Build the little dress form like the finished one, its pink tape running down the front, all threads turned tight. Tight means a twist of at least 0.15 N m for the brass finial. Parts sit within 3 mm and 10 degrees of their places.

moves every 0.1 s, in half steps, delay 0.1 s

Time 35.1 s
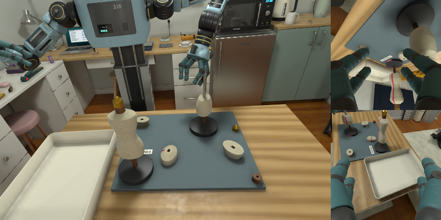C534 R374545389576552461462486408112t519434631i519566631m481566631r481434631e326566470 L515587422462587467565499424054t519536631i519465631m481465631r481536631e562515507

L387560483500558500500
L386560473500556500500r500501500
L388560469500554500500
L390560463499554498500
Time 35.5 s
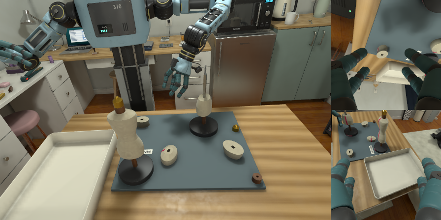C534 R374545389576552461462486408112t519434631i519566631m481566631r481434631e326566470 L495598420453587484533500406059t519538631i519462631m481463631r481537631e563532490

L395558462499552498500
L405556461499548498500
L421554469499538498500e438558416
L441552478499528498500
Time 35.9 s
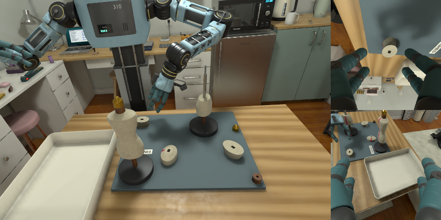C534 R374545389576552461462486408112t519434631i519566631m481566631r481434631e326566470 L477608413451587500501501400059t519538631i519462631m481463631r481537631e554551471

L462542487499516498500
L482526494497508500500
hold
L501504502
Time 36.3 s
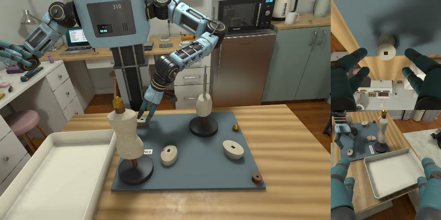C534 R374545389576552461462486408112t519434631i519566631m481566631r481434631e326566470 L469615410452588506488500401059t519538631i519462631m481463631r481537631e547557462

hold
hold
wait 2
L503500500
hold
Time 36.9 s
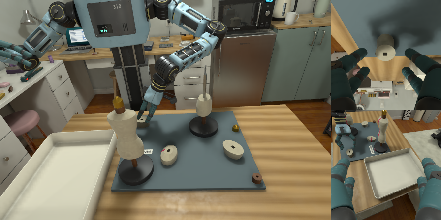C534 R374545389576552461462486408112t519434631i519566631m481566631r481434631e326566470 L469615410452588506487500401059t519538631i519462631m481463631r481537631e547557462

hold
hold
L497514503
L491526505503500500500
L487534506
